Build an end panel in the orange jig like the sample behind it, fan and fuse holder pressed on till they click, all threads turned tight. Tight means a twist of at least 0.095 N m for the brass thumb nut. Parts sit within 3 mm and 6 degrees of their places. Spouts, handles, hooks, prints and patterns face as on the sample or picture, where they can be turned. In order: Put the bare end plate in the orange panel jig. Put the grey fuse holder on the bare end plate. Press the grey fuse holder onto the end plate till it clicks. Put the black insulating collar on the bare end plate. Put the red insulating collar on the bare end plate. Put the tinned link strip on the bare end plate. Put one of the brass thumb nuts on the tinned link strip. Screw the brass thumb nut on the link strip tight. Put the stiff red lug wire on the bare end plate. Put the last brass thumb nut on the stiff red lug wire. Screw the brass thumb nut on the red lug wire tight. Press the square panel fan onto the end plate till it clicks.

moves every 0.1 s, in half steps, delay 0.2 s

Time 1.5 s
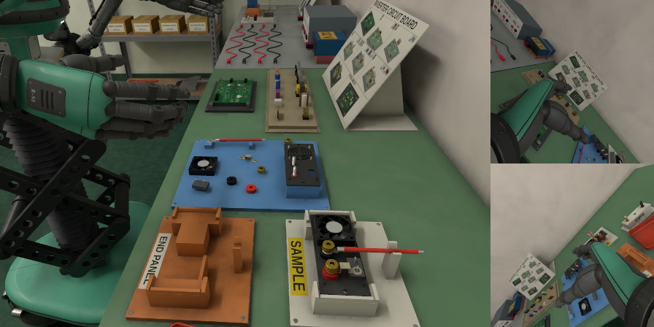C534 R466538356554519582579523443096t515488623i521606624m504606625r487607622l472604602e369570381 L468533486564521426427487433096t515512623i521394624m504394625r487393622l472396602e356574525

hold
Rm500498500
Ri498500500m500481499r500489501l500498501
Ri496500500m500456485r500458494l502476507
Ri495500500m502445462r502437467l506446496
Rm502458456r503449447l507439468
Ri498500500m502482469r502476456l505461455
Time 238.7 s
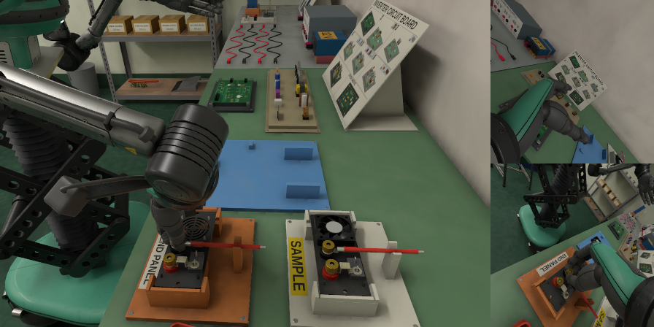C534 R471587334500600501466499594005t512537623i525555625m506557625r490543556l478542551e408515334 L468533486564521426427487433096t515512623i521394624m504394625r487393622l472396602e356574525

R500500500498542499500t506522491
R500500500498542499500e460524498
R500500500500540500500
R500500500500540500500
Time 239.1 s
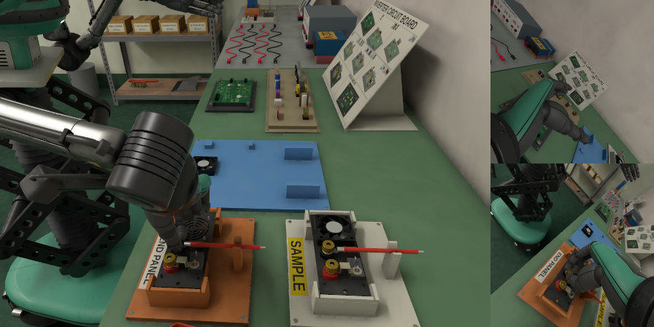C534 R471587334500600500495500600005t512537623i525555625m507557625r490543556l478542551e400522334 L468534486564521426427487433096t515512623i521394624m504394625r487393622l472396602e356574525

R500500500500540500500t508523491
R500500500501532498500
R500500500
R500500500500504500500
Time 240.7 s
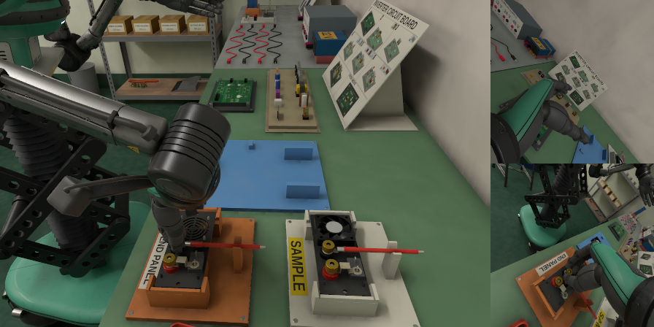C534 R472587335500600501445500583009t518534624i524559626m507556624r490542559l479541553e416506335 L468533486564521426427487433096t515512623i521394624m504394625r487393622l472396602e356575525

R500502500502486501500
Ri499497499r500499502l501500502
Rt498501499r500500502
hold
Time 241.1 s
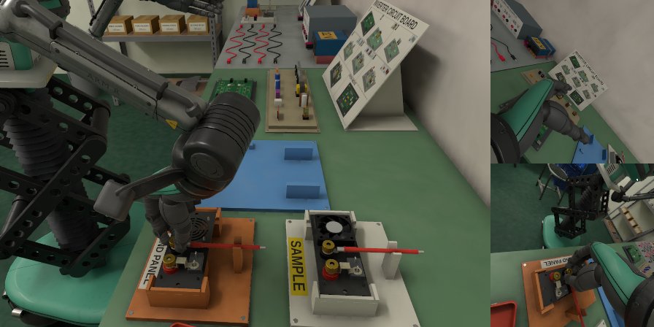C534 R471587334500600501430499572009t516534624i524558626m506558625r490541562l478540556e423500338 L468533486564521426427487433096t515512623i521394624m504394625r487393622l472396602e356575525

Rt499505499i499495499m500498499l500500501
Rt500511497i499492498m500495498r500500499l500500499
Rt501517494i498489496m500492496r500500497l500500498
Rt501517494
Ri498489496r500500497l501501498
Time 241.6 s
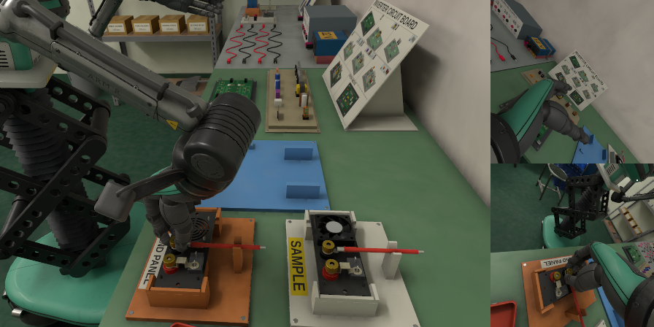C534 R472587335500600501431499572007t516535624i524558626m506557625r490541563l479540557e423500338 L468534486564521426427487433096t515512623i521394624m504394625r487393622l472396602e356575525

Rt501517494m499493497r500501497l501501498
Rl500501498
Rt501518493m499492497r500501497l500500498
Ri497489496l500500498
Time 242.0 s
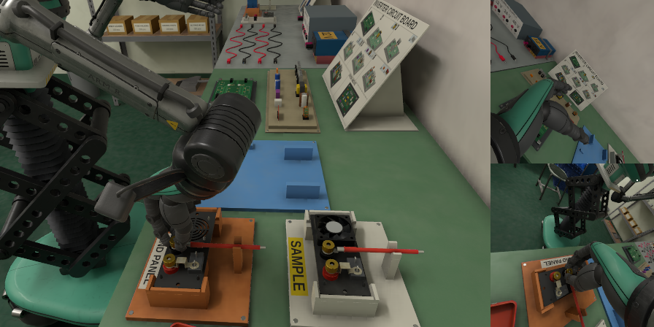C534 R472587335500600501431499572006t516536624i525557626m506556624r490542558l479541553e423500338 L468534486564521426427487433096t515512623i521394624m504394625r487393622l472396602e356575525

R498500499500508500500t501519493l500501498
R498500499500522500500i497488495r499501499
R498500499500534500500t502520492m500492496
R500500500500540500500m500491496e450550479
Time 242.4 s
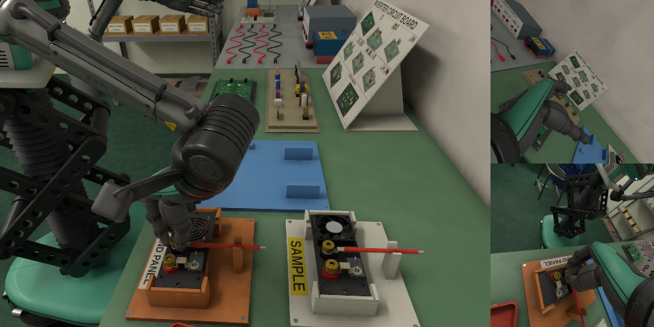C534 R471587334500600501433499575005t515536624i524556626m506556625r490542556l478541551e422500338 L468534486564521426427487433096t515512623i521394624m504394625r487393622l472396602e356575525

R499500502500540500500t504521492
R499500502500540500500m499490495
R500500500500540500500t506523491i497488495m498488494
R501500498500542500500t507524490i496488495
